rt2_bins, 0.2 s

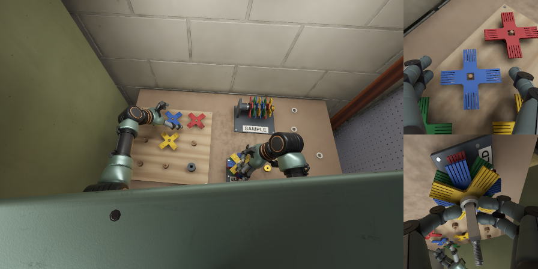R 300 -172 91, 3 39 -92, -93 35 11, 19, tips 0 -20 130, 12 18 131, -12 14 130. L 563 104 45, 41 -55 -73, -84 -53 -7, 114, tips 0 66 146, 12 -64 147, -12 -65 146. Base. Head -4 66. Camera 112 -5 809, 41 -3 -91, -7 -100 0

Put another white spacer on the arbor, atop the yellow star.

0 128 128 128 128 128 128 209 128 126 128 128 131 128 128 130 128 128 129 118 128 128 127 28 128 126 128 128 130 128 128 130 128 128 128 128 128 128
